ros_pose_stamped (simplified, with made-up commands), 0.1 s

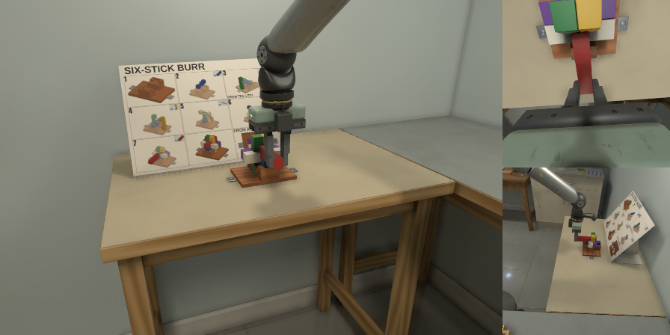R 660 -37 73, 0 0 -100, -33 -94 0, 23. Camera 130 430 335, 75 -56 -37, -61 -79 -3
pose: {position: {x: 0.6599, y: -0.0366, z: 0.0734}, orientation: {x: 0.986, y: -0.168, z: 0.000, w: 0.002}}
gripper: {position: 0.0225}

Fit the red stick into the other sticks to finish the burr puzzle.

pose: {position: {x: 0.6649, y: -0.0375, z: 0.0734}, orientation: {x: 0.986, y: -0.168, z: 0.001, w: 0.002}}
gripper: {position: 0.0128}
